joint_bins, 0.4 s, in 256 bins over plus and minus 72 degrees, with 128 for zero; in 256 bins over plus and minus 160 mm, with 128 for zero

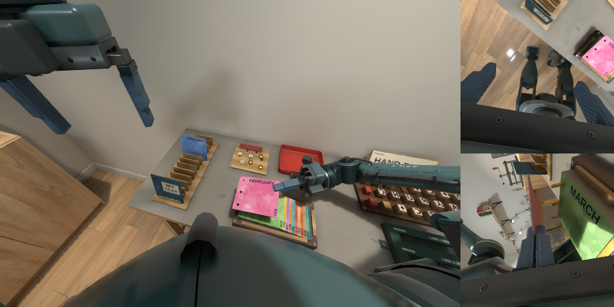R joints 76 78 -115 111 -6 51 -37, 325 -184 126, -2 98 -21, 3 -21 -98, 1. L joints 139 42 -100 114 -48 97 -109, 321 145 400, 0 0 -100, 0 -100 0, 110. Torso joints 400. Base. Head -8 47. Camera 108 -11 528, 68 -10 -73, -14 -99 0

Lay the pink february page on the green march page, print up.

123 126 126 121 133 135 128 0 128 128 128 128 128 128 128 255 128 128 128 128 128 128
